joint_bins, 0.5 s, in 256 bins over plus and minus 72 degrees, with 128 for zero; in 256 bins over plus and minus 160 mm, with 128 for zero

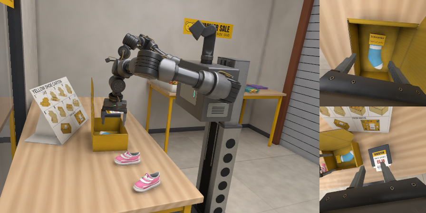R joints 130 53 -111 122 -72 15 -18, 487 -310 248, 26 17 -95, 0 -98 -18, 44. L joints 105 3 -106 88 -68 14 77, 528 -5 114, 2 -12 -99, 98 -17 4, 92. Torso joints 652. Base. Camera 696 1188 550, -31 -91 -27, -95 30 9

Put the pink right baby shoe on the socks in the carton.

128 128 128 128 128 128 128 103 137 146 113 164 134 108 71 212 128 128 128 128
